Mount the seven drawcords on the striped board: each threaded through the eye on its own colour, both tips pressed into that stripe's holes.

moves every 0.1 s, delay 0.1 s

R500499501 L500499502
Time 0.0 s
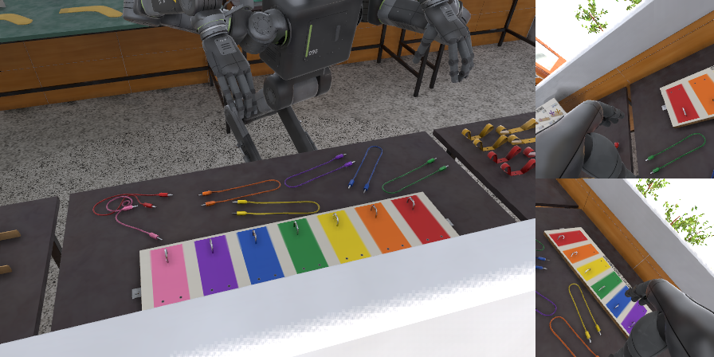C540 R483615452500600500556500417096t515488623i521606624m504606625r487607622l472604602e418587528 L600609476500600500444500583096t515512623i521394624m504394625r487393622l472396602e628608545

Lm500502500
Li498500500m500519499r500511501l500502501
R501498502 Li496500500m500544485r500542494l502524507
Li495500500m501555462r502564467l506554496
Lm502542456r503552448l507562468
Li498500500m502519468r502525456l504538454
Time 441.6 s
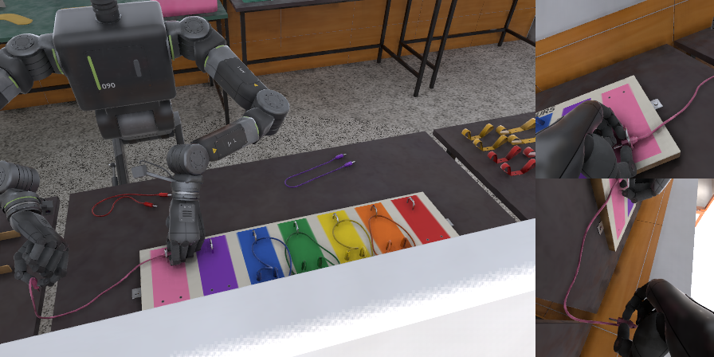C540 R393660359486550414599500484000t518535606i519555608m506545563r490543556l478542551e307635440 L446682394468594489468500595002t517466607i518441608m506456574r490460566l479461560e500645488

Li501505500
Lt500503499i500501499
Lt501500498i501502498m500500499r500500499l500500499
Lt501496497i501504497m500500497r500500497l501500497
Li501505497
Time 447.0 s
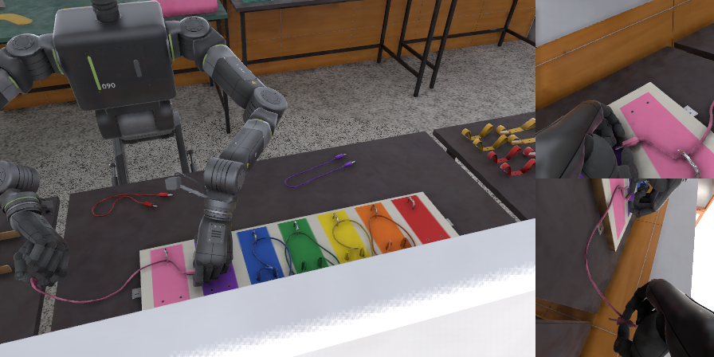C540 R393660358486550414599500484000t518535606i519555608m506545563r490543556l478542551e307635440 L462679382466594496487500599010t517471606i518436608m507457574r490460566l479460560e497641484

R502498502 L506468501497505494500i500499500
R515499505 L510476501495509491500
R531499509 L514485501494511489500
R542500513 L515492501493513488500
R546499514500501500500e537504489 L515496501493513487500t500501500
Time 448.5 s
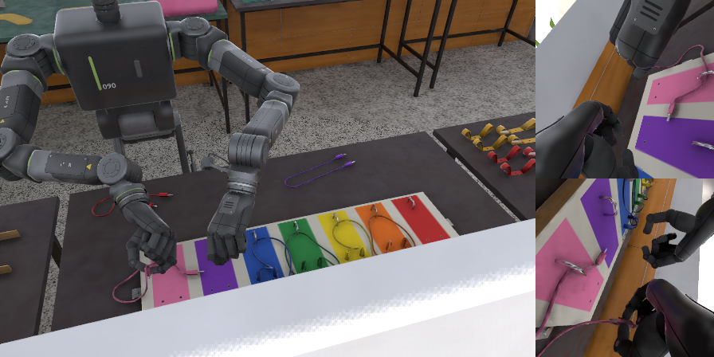C540 R444664368485550415599500483000t518535606i519555608m506545563r490543556l478542551e351640435 L482666380515594471551518584012t517472606i518434608m507457574r490460566l479460560e506633489

R508521486 L512499501493513487500
R503521494 L512499501493513488500
R500514499 L512498501493513488500
L512497501493513487500
R498499500 L513498501493513487500
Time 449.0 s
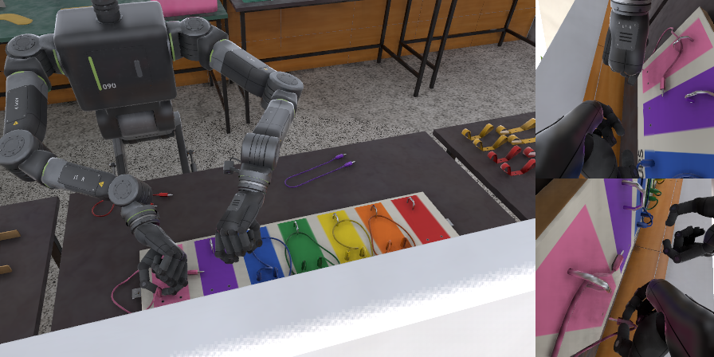C540 R447673363486550415599500483000t518535606i519555608m506545563r490543556l478542551e358643438 L489666380526586456572513568012t518472606i518434608m507457574r490460566l479460560e508634492

L513498501493513487500t500501500i500499500
L513499501493512487500
L512498501494511488500
L510499501495509491500
L506498500497507494500e501498501
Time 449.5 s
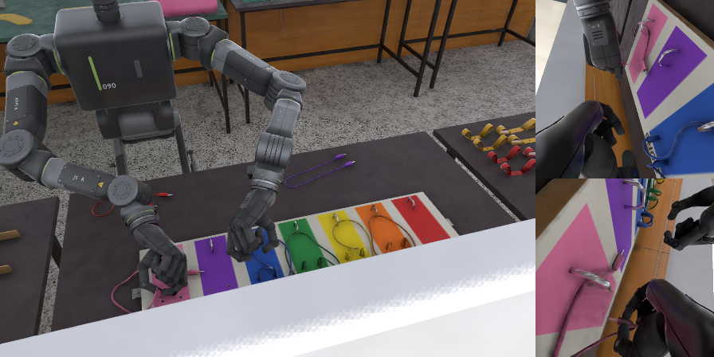C540 R447673362486550414599500483000t518535606i519555608m506545563r490543556l478542551e358643438 L496665380533573440586503551013t518473606i518433608m507457574r490460566l479460560e510635495

L503499500498504497500
hold
hold
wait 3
R498499501 L498498501
R497499500
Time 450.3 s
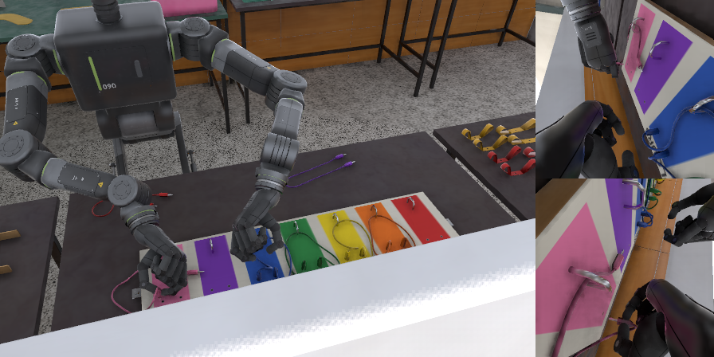C540 R447673362486550414599500483000t518535606i519555608m506545563r490543556l478542551e358643438 L498665379533571437589501547013t518473606i518433608m507457574r490460566l479460560e511634496

L498498501
hold
hold
R500501502503500496500
R501504503505500493500
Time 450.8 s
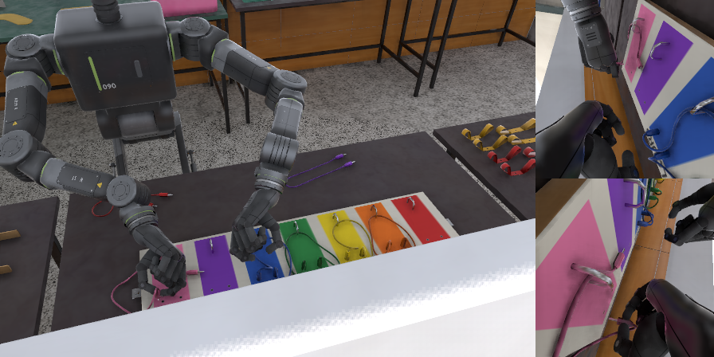C540 R447673362486550415599500483000t518535606i519555608m506545563r490543556l478542551e358643438 L498665379533571437589501547013t518473606i518433608m507457574r490460566l479460560e511634496

R500505503504500494500
R500504502502500496500
R500504502
R499505501
R499503501
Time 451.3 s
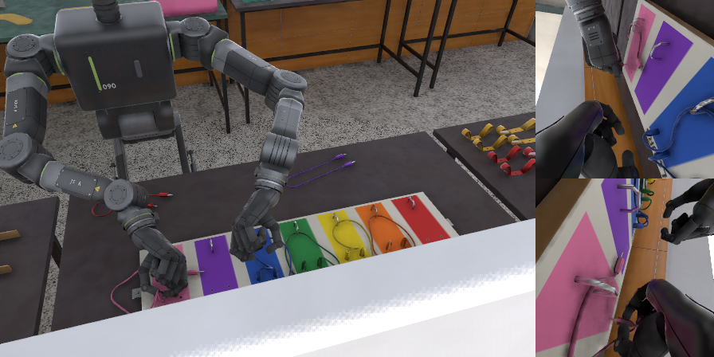C540 R448676363490556417598493483000t518535606i519555608m506545563r490543556l478542551e357645438 L498665379533571437589501547013t518473606i518433608m507457574r490460566l479460560e511634496

hold
hold
hold
R498502501501500500500t502511494i502489493m500500501r500500501l500500501
R498504501502500500500t504518489i504483488
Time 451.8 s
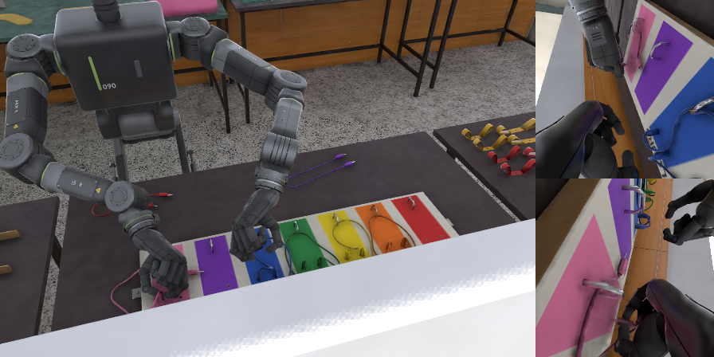C540 R448677363490556417598493483000t517535606i519555608m506545563r490543556l478542551e357646439 L498665379533571437588501547013t518473606i518433608m507457574r490460566l479460560e511634496

R497506501503500500500t504521487i504480485
R497506501503500499500l501500500
R497507501m500500499r500500499
R497508501502500499500l500500499
R497507501502500500500 L499499501
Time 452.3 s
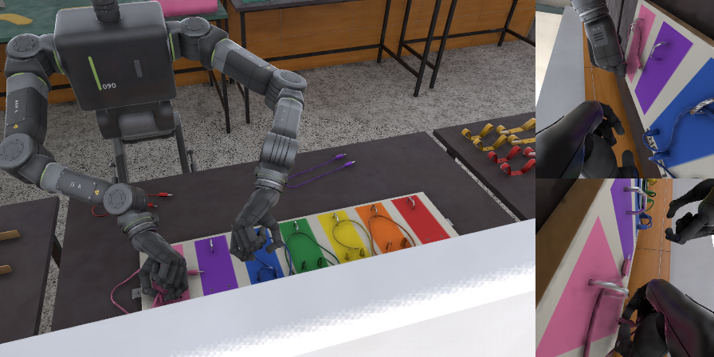C540 R447679363491558419598493483000t516535606i519556608m506545564r490543557l478542552e357646439 L498665379533571437589501547013t518473606i518433608m507457574r490460566l479460560e511634496

hold
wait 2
R498501501
R499500502t504516491i504484489
R499499502t501506498i501494497
Rt500499500i500501500
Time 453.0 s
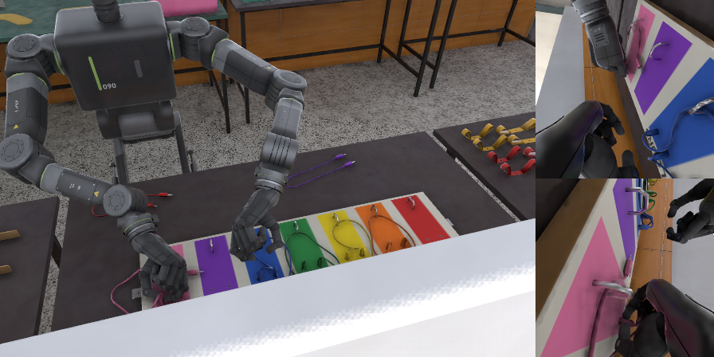C540 R447680364491560420598493483000t516536606i518556609m507545563r490543556l478542551e357646439 L498665379533571437589501547013t518473606i518433608m507457574r490460566l479460560e511635496

Rt500498500
R499499501t500497500i500502500
Rt500497500i500502500
Rt500495500i499507499m500500502r500499501l500499501
Rt501495501i499508499m500499506r500497503
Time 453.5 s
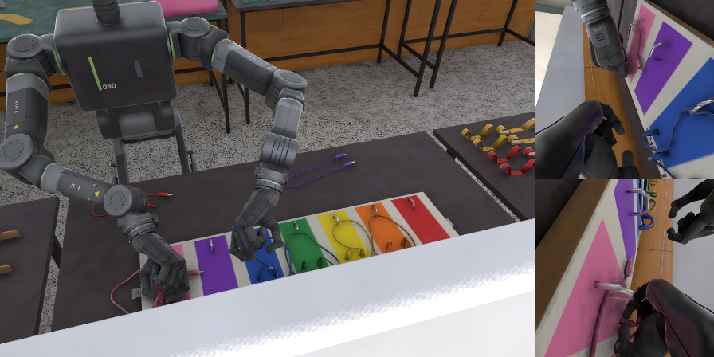C540 R447680364490560421598493483003t516533606i518558609m506545563r490543556l478542551e357646439 L498665379533571437589501547013t518473606i518433608m507457574r490460566l479460560e511634496

Rt501497500i499506499r500498506l501498505
Rm500500506r500499504l501499504
R499498502500500499500m500500506r500500503
R500492511501500499500r500500502l501499503
R501485519503500499500
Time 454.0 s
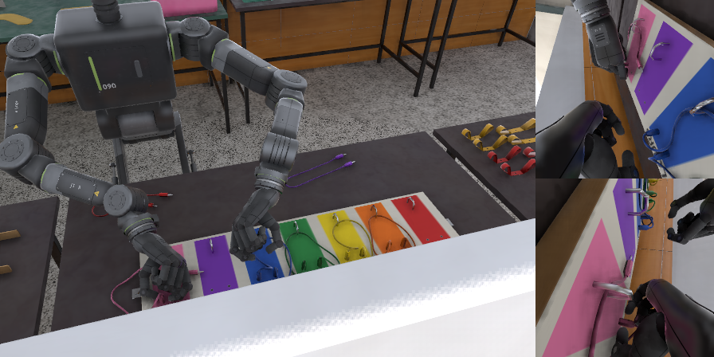C540 R447680364491560421598493483011t517529606i517566608m506544571r490540561l478540555e357646439 L498665379533571437589501547013t518473606i518433608m507457574r490460566l479460560e511634496

R502476520508500498500m500500501r500500502l501499503e495486494
R501471516513501496500r500500502
R501476511515504493500r500500502
R501485509515507491500r500500502l500501501
R501492506514510490500
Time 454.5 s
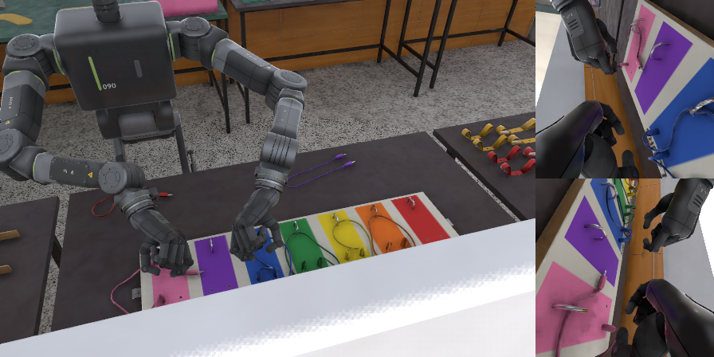C540 R448670372493572431597490480011t517529606i517566608m507543574r490540564l479538559e355641436 L498665379533571437588501547013t518473606i518433608m507457574r490460566l479460560e511634496

R501494504513511489500
R501498504512512489500
R500499504511512489500t500499500
R501500504511512489500
R501500504511512489500
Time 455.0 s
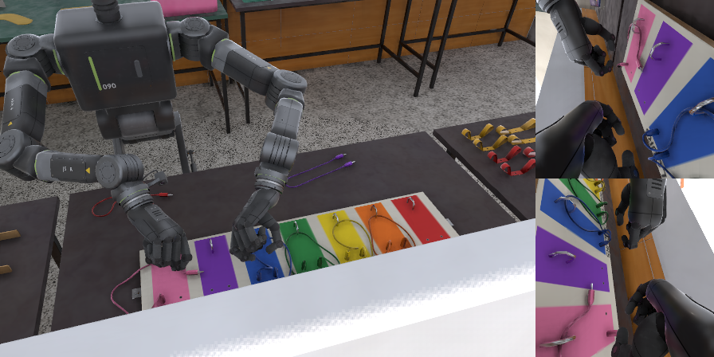C540 R449669375496587450589480459011t517529606i517566608m507543574r490540566l479539560e357642437 L498665379533571437589501547013t518473606i518433608m507457574r490460566l479460560e511634496

R501499504511512489500
R500500503511512489500
R500500503511512489500
R500500504511512489500
R500499504511512490500
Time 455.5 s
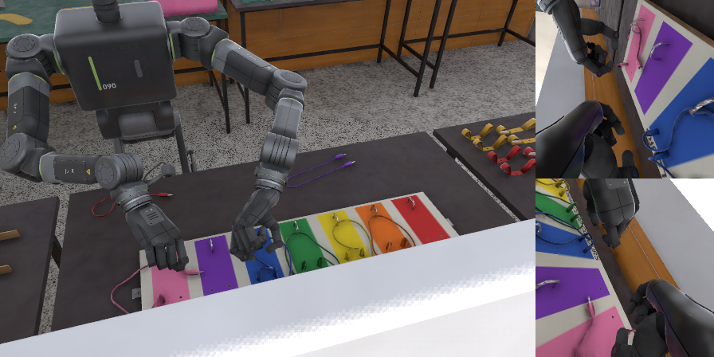C540 R451670377505595468574475437012t517528606i517566608m507543574r490540566l479539560e359645439 L498665379533571437589501547013t518473606i518433608m507457574r490460566l479460560e511634496

R500500504511511490500i500501500
R500500503511512489500
R501500504511512489500
R501500504511512489500e503503503
R501500504511512489500t500499500
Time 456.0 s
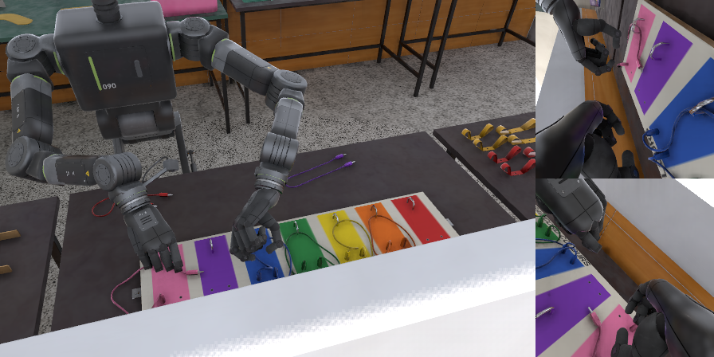C540 R452670379518597485554478419012t517528606i517567608m507544574r490540566l479539560e361649441 L498665379533571437589501547013t518473606i518433608m507457574r490460566l479460560e511634496

R500499503511512489500
R501500504511512489500
R501500504511512489500
R501501505511512489500
R501501505511512490500
